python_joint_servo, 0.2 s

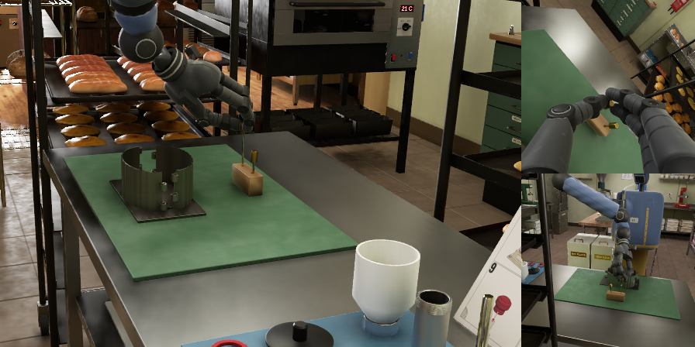R joints 117 37 -124 117 -52 -38 -148, 895 -169 139, 78 1 -63, 41 -76 50, 0, tips 0 -11 176, 15 5 175, -15 14 178. Torso joints 619. Camera 149 -1361 495, 53 79 -31, 84 -55 4
arm.servo_j([2.045, 0.640, -2.157, 2.037, -0.901, -0.661, -2.580])
arm.gripper.move(0.000)
arm.move_thumb(0.000, -0.011, 0.176)
arm.move_index(0.015, 0.005, 0.175)
arm.move_middle(-0.015, 0.014, 0.178)
torso.move(0.619)

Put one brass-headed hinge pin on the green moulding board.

arm.servo_j([2.039, 0.647, -2.155, 2.033, -0.888, -0.654, -2.588])
arm.move_thumb(0.000, -0.004, 0.173)
arm.move_index(0.015, 0.004, 0.175)
arm.move_middle(-0.015, 0.003, 0.174)
